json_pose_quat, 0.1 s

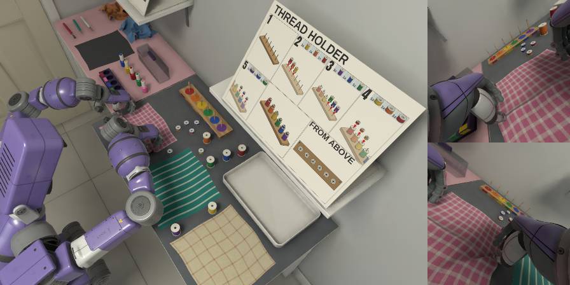R 618 46 37, 1 0 -100, 100 -7 1, 11, tips 13 35 122, 23 61 127, 3 62 125, -13 63 122. L 630 241 38, 1 0 -100, -100 8 -1, 23, tips 12 -28 126, 24 -65 125, 4 -66 125, -12 -65 122. Base. Camera 349 -653 1081, 37 43 -83, 76 -65 0
{"right": {"position": [0.618, 0.046, 0.037], "rotation": [0.002, 0.732, 0.682, 0.005], "gripper": 0.011, "thumb": [0.013, 0.035, 0.122], "index": [0.023, 0.061, 0.127], "middle": [0.003, 0.062, 0.125], "ring": [-0.013, 0.063, 0.122]}, "left": {"position": [0.630, 0.241, 0.038], "rotation": [0.005, -0.680, 0.733, -0.002], "gripper": 0.023, "thumb": [0.012, -0.028, 0.126], "index": [0.024, -0.065, 0.125], "middle": [0.004, -0.066, 0.125], "ring": [-0.012, -0.065, 0.122]}, "base": [0.000, 0.000, 0.000]}

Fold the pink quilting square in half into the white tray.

{"right": {"gripper": 0.023, "thumb": [0.014, 0.027, 0.123], "index": [0.023, 0.067, 0.127], "middle": [0.004, 0.066, 0.125], "ring": [-0.013, 0.066, 0.122]}, "left": {"rotation": [0.005, -0.683, 0.730, -0.006], "gripper": 0.029, "thumb": [0.014, -0.023, 0.124], "index": [0.022, -0.070, 0.125], "middle": [0.004, -0.070, 0.125], "ring": [-0.012, -0.070, 0.122]}}
